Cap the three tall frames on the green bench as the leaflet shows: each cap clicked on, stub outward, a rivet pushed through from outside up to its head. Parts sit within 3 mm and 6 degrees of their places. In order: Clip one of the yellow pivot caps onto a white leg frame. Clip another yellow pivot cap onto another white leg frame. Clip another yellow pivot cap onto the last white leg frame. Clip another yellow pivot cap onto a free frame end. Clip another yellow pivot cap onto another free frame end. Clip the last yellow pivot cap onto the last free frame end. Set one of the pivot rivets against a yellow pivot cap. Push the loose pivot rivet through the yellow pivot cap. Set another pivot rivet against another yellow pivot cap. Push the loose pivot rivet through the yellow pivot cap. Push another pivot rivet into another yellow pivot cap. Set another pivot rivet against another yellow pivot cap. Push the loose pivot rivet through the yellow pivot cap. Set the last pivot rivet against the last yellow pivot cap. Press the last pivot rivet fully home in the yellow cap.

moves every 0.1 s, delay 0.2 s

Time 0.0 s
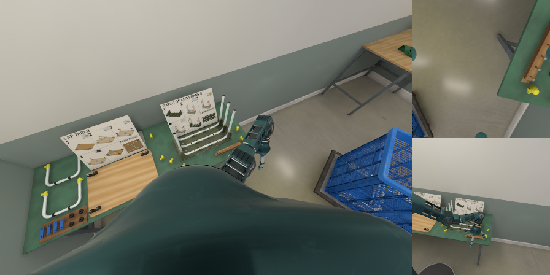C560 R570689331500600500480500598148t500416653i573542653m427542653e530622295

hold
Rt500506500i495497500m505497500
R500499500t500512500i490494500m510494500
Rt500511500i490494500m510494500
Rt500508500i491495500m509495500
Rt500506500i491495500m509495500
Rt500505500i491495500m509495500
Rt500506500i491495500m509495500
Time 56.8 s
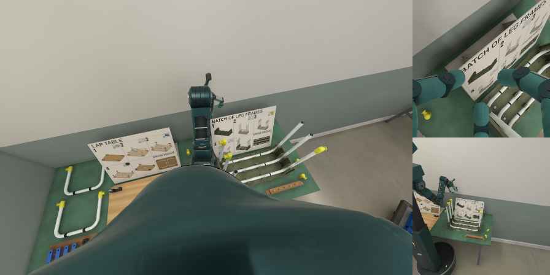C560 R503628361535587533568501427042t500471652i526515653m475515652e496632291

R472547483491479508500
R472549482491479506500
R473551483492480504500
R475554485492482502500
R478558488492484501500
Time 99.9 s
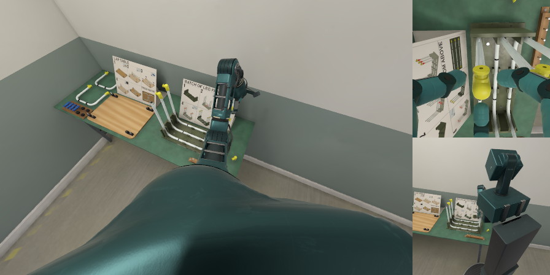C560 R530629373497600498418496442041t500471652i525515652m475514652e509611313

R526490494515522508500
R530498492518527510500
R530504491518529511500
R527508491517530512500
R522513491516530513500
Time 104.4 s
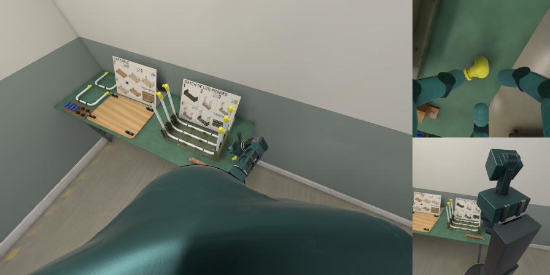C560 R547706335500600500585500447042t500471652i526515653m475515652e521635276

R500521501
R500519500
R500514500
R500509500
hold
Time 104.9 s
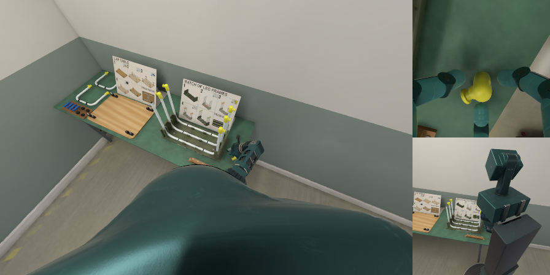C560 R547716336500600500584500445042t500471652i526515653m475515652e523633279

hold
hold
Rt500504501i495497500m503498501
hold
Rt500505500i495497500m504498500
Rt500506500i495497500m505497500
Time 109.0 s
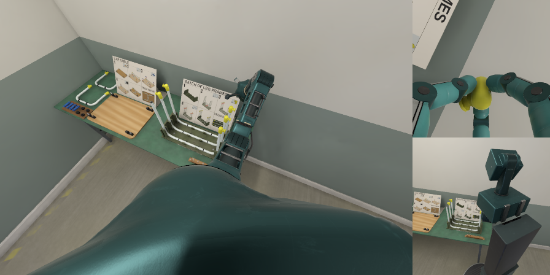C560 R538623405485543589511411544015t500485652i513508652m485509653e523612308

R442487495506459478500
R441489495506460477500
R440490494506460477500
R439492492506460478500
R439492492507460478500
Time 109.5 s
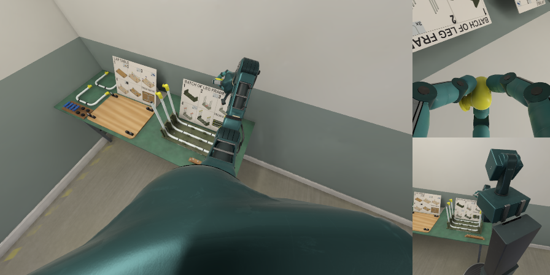C560 R506616402444548567449416518015t500485652i513508652m485509653e514609314

R439494491507460477500
R440495489507461477500t500520489i475486483m526484481
R440497488508461478500
R441499487508460477500
R441500486508460477500
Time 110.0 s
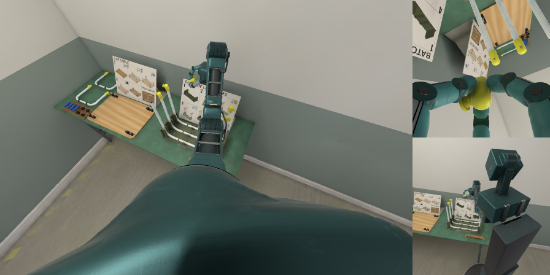C560 R475613396433569527427445461015t500485652i513508652m485509652e497603321

R442502485508461476500
R443505484509461476500
R444508484509461475500
R449510485508463476500
R455511486508467477500
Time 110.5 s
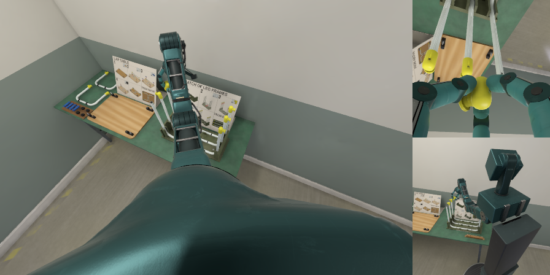C560 R448615388456590500454478414015t500485652i513508652m485508652e478598321

R464511488507473480500
R473510491505479484500
R483507494504486490500
R491504496502493495500
R497502499501497498500
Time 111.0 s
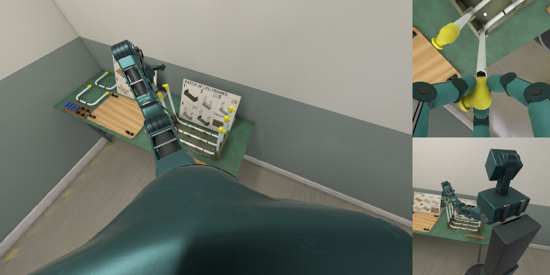C560 R426621381497600499505499400015t500485652i513508652m485508652e458595314

hold
R500500500
hold
hold
R502507500
R504513500
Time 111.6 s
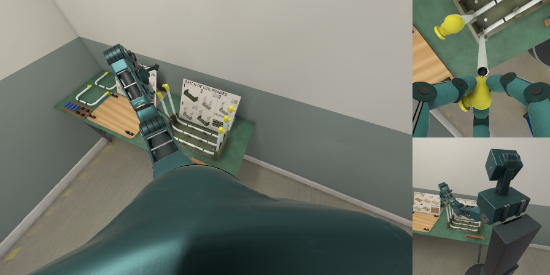C560 R425621380500600500510500400015t500485652i513508652m485508652e456596313

R503513501
R501509501
R501507500
R500507499
R500507500
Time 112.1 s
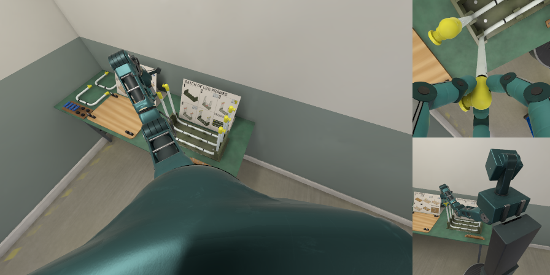C560 R426627380500600500510500400015t500485652i513508652m485508652e458599312

R500507500
hold
R500502500
hold
hold
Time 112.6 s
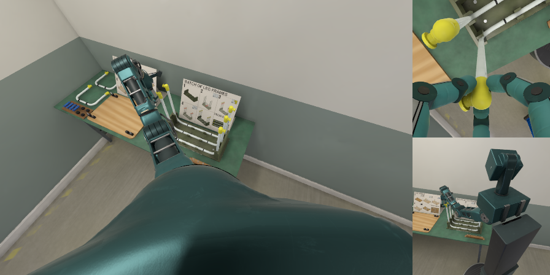C560 R426629380500600500510500400015t500485652i513508652m485508652e458600311

R500505500
R500510500500499499500
R500513500
R500511500
R500509500
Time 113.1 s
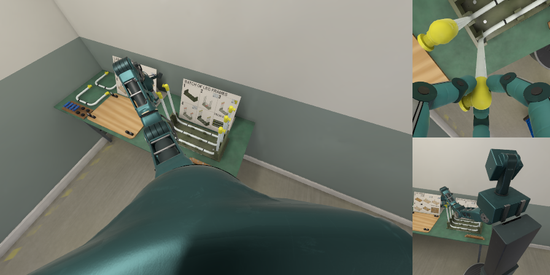C560 R426632380501600500511500401015t500485652i513508652m485508652e458601311

R500508500
R500509500
R500511499
R501511499
hold
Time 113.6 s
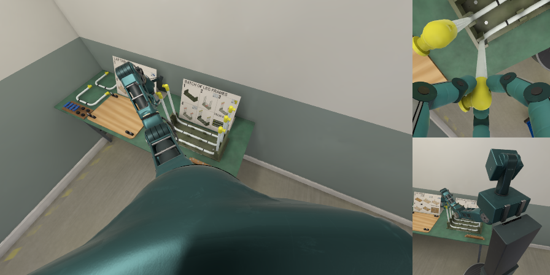C560 R425636381500600501511501401015t500485652i513508652m485508652e459603311

R501510500
hold
R501509499t500515492i481489488m520488488
R501504499t500505498i493496497m507496497
R501499500t500499500i501500500m500500501
R500498500t500499500m499500500
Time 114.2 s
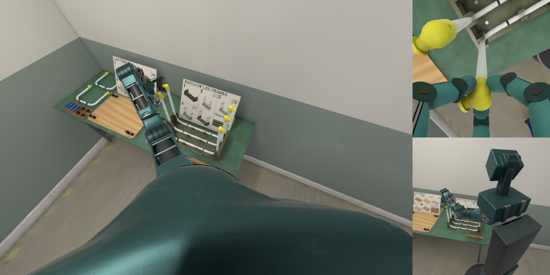C560 R425636381500600501511501401015t500485652i513508652m485509652e459603311

R500499500t500499500i501501500m499501500
Rt500498499i501501499m499501499
R500498500t500494499i505503499m496503499
R500493500t500488500i510506500m490506500
R500487500m492505500
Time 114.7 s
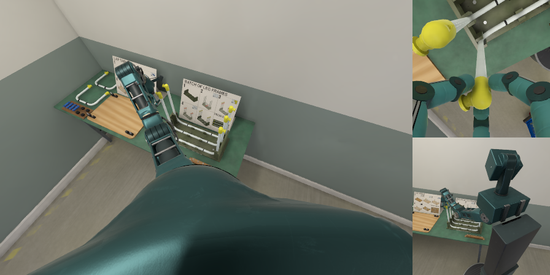C560 R426635380501600500511500401021t500481652i516509652m483510652e459602310

R500480500
R499476498500501500500
R494473489501503501500
R489476477502507501500
R485491462502511501500
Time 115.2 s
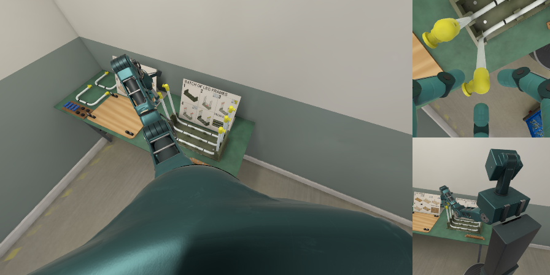C560 R425626380500600501510501400043t500470652i526515652m474515652e457599311

R484509451501515502500
R489527450499517502500
R498539456496517502500
R508548465494517502500
R516551473493517502500
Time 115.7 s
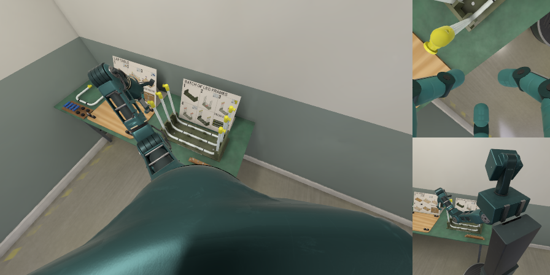C560 R419629359497600503486502401043t500470652i526515652m474515652e454613298

R522552479493518503500
R527551484494519503500
R530549486495519502500
R533547488496519502500
R535544488497520501500
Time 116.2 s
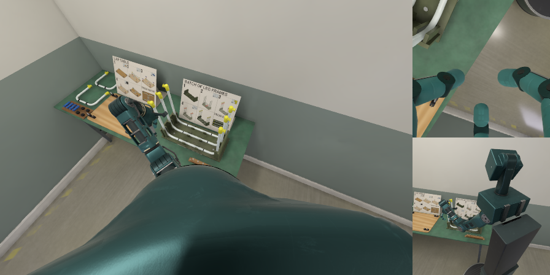C560 R429655346491599494455490411043t500470652i526515652m474515652e465627287

R538542488497521499500
R539539487498521498500
R541537487499522497500
R542535487499522496500
R544532487500522495500
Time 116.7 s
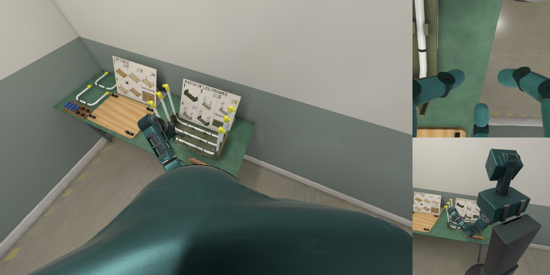C560 R446676340488599493428487432043t500470652i526515652m474515652e475635279

R544529487501522495500
R544527487502522494500
R541524488501520494500
R536520489501518495500
R528516491501515496500
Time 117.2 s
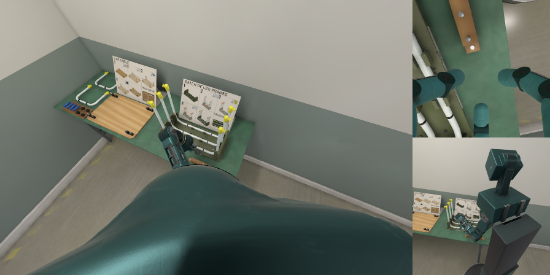C560 R469692334494600497406493466043t500470652i526515652m474515652e485640270

R521512494501511497500
R513507496501506498500
R506503498
R502500499500501499500
R500500500
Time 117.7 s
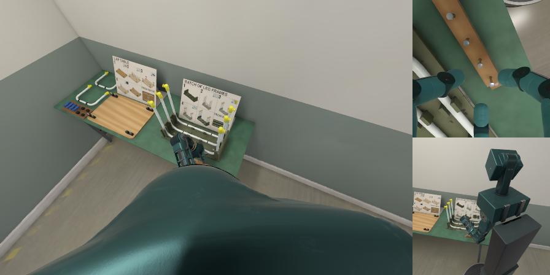C560 R483700330500600500401500489043t500470652i526515652m474515652e489642266

hold
hold
R502507497t500503500i498499500m502499500
R505514493t500508500i493496500m507496500
R504513494t500512500i490494500m510494500
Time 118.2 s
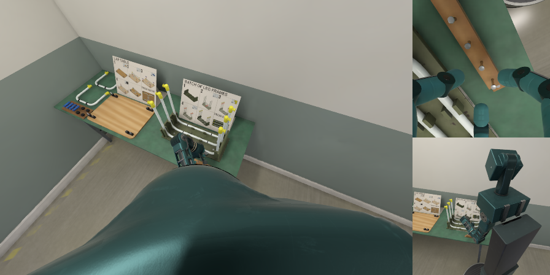C560 R484700330500600500401500490043t500470652i526515652m474515652e489642266

R501507498t500505500i496497500m504497500
R500504500t500506498i492495497m507496497
R500503500t500502500i498499500m501499500
R500503500t500503499i496498498m504498499
R500504500t500510495i488493493m512493494
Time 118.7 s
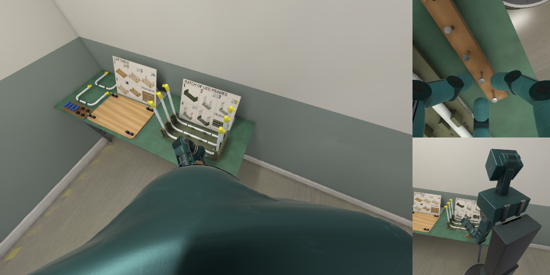C560 R485705328500600500401500490020t500482652i516509651m484509651e490642264

R500506500t500500501i500500501m500500501
R500508500t500500501i500500501m501500500
R500509500t500505498i493496497m507496497
R500509500t500498501i503502502m497501502
R500508500
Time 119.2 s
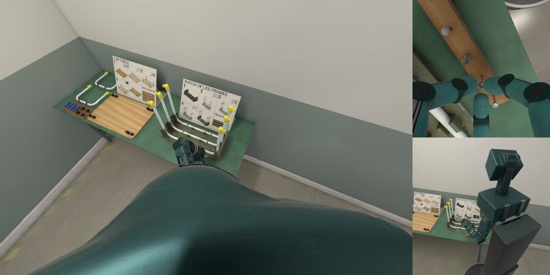C560 R485708328500600500401500490012t500485651i512507651m488507650e490642265

R500506500t500494503i508504504m493504504
R500503500i503502501
Rt500499500m499500500
hold
hold
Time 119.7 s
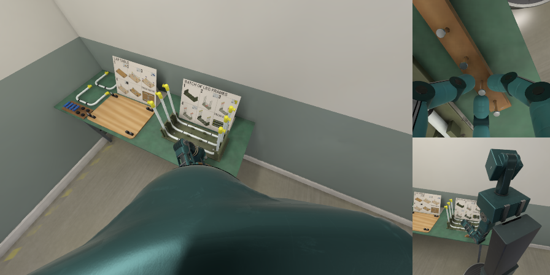C560 R485711328500600500401500490018t500483653i515509652m485509653e490642265

hold
hold
hold
hold
hold
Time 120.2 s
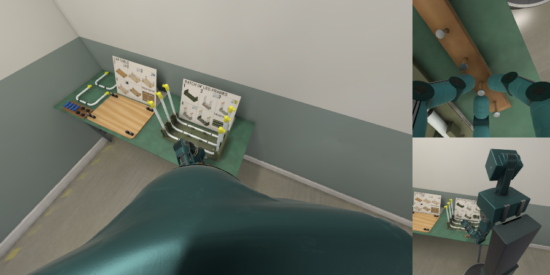C560 R485711328500600500401500490018t500483652i515509652m485508652e490642265

hold
Rt500502500i498499500m502499500
Rt500505500i496498500m504498500
hold
Rt500505500i496498500m504498500
Rt500505500i496498500m504498500
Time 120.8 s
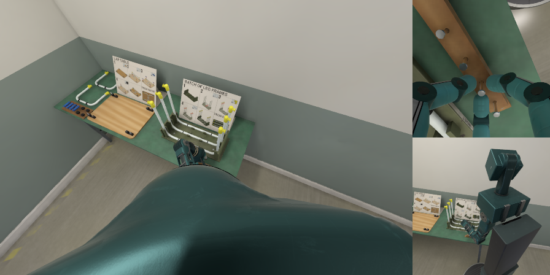C560 R485711328500600500401500490011t500487652i512507652m488507652e490642265

Rt500505500i496498500m504498500
Rt500505500i496497500m504498500
Rt500505500i495497500m504497500
Rt500503498i495497497m504497497
Rt500507495i489494492m511494492
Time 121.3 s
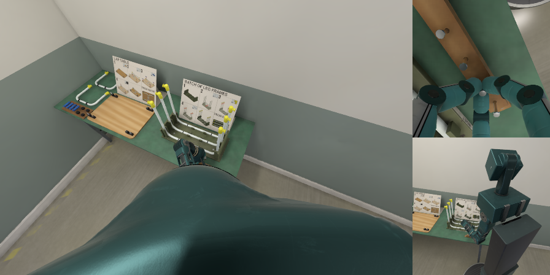C560 R485711328500600500401500490001t500493653i508505654m492505653e490642265

Rt500511492i484491488m516491488
Rt500511493
R501500500
hold
R500499500t500510495
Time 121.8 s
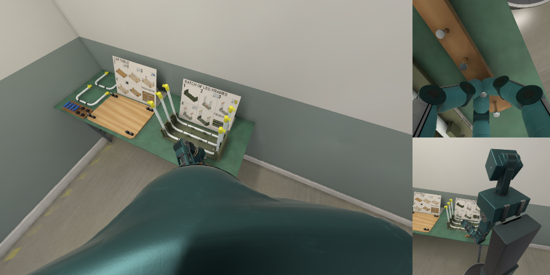C560 R485711328500600500401500490000t500494651i507504652m493504652e490642265

R500497500
R500494500
R500491500
R500489500
R500487500
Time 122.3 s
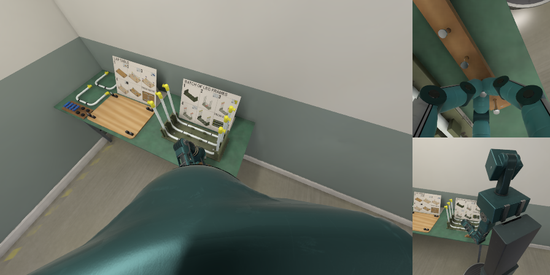C560 R485709328500600500401500490000t500494651i507504652m493504652e490642265

R500486500
R500483500
R500481499501501502500
R497482497504509509500
R494485494506519517500
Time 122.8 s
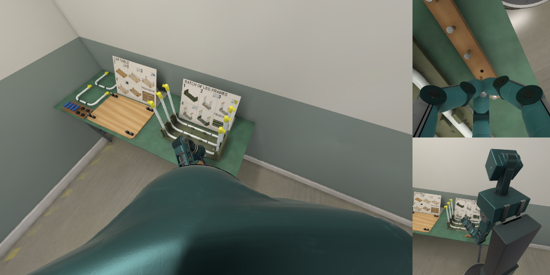C560 R485701328499600501400500490000t500494651i507504652m493504652e491642263

R491489491508528523500
R489493490508534528500
R489494489505537530500
R488494489501537530500
R487494489497537530500
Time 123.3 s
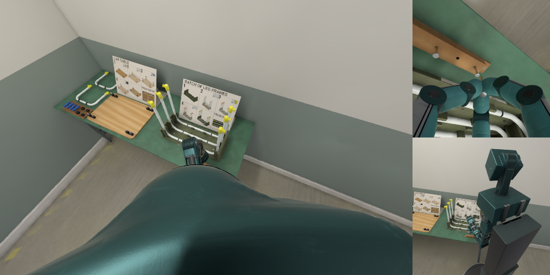C560 R479695324464591523417458536000t500494651i507504652m493504652e496644253

R487496489493536531500
R487498490489535531500
R488499492486534531500
R490500494484533531500
R493501496482532531500
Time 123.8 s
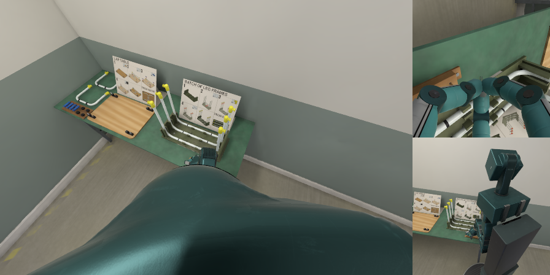C560 R472693319442569543487440579000t500494651i507504652m493504652e496644243

R497500499480531531500i484492489m515492490
R501499502479531530500
R506497503477531529500
R510496503476531528500i484492489m515492490
R515494503474530527500i484492489m515492490
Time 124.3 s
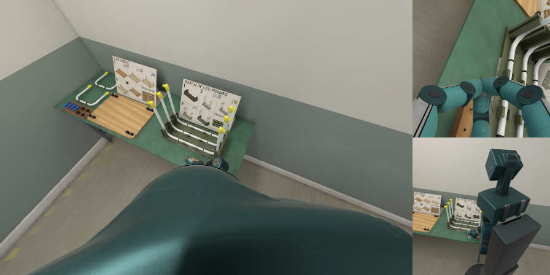C560 R472692319438555556558485580000t500494651i507504652m493504652e494644241

R519492502473529527500i484492489m515492490
R525490502472527527500i484492489m515492490
R529488502471526528500i484492489m515492490
R536484502472525528500i484492490m516492490
R542481502472524528500i484492490m516492490
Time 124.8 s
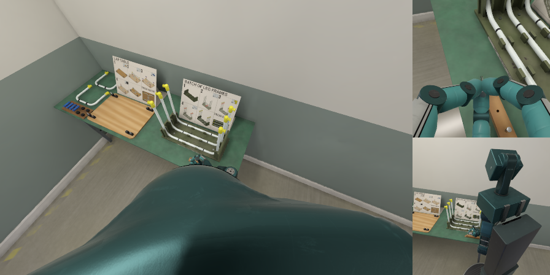C560 R481688321442555560581545538000t500494651i507504652m493504652e493644241

R548477500472522529500i484493490m516492490
R552473499473520529500i484492489m515492490
R557468500474517529500i484492489m515492490
R559464502476513529500i484493489m516492490
R559459508478509529500i484493490m516492490
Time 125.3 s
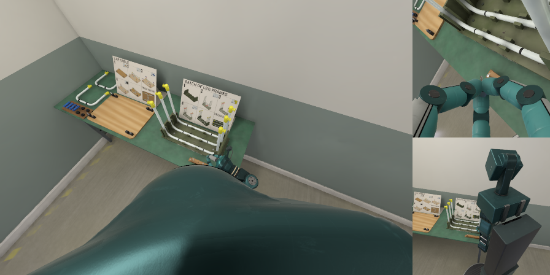C560 R509674321435552556543585471000t500494651i507504652m493504652e499644249

R558455517479505529500i484493490m516493490
R552452528482501529500i484493490m516493490
R544452537485498529500i484493490m516493490
R532457541488495528500i484493490m516493490
R522463541490495526500i484493490m516493490
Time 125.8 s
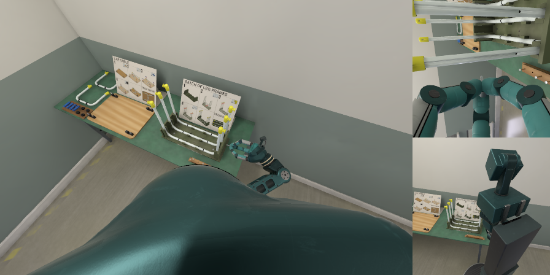C560 R536650331416530545496579439000t500494651i507504651m493504652e526637264

R513472534493496522500i484493490m516493490
R507481526495497517500i484493490m516493490
R502489516497499511500i484493490m516493490
R501495508499500505500i484493490m516493490
R500499502i484493490m516493490
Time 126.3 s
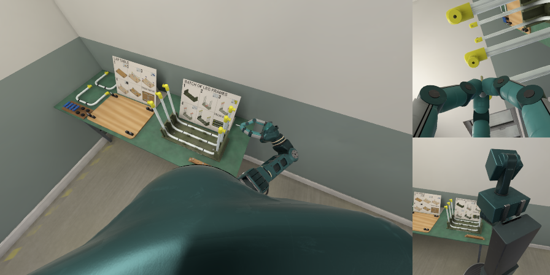C560 R543636346407503536475565429000t500494651i507504651m493504652e540626276

Ri484493490m516493490
Ri484493490m516493490
Ri484493490m516493490
R499500501i484493490m516493490
R492500504500502501500i484493490m516493490
R486500507501503502500i484493490m516493490
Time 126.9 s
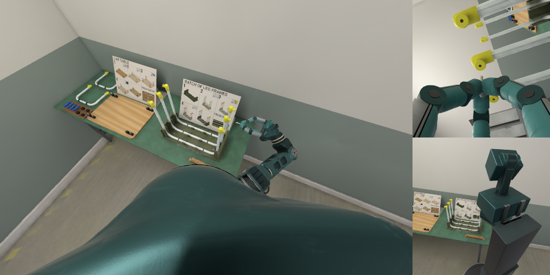C560 R543635347407501536473565428000t500494651i507504651m493504652e541625278

R486500506i483493490m516493490
R491500504i483493490m516493490
R495500503i483493490m516493490
Ri483493490m516493490
R500500500i483493489m516493490
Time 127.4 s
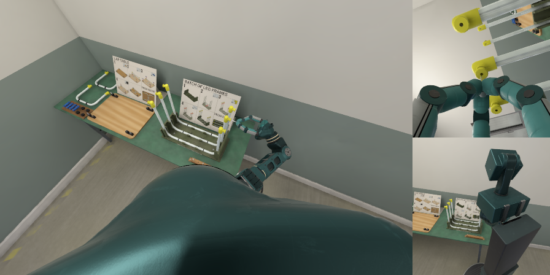C560 R538635350408500538470565430000t500494651i507504652m493504652e536629277

Ri483493489m516493490
Ri483493489m516493490
Ri483494490m516493490
Ri483494490m516493490
Ri483494490m516493490
R499500501i483494490m516493490
R498500501i483494490m516493490
R497500501i483494490m516493490
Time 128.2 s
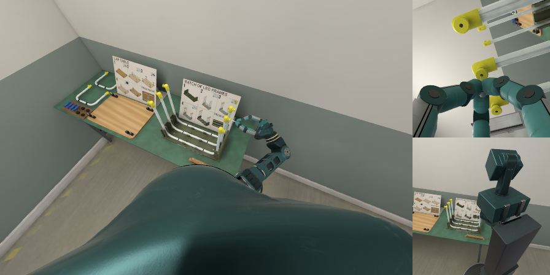C560 R538635350408499538470565430000t500494651i507504652m493504652e535629277

R497500500i483494490m516493490
R497500500i483494490m516493490
R498500500i483494490m516493490
R498499500i483494490m516493490
R497499501i483494490m516493490
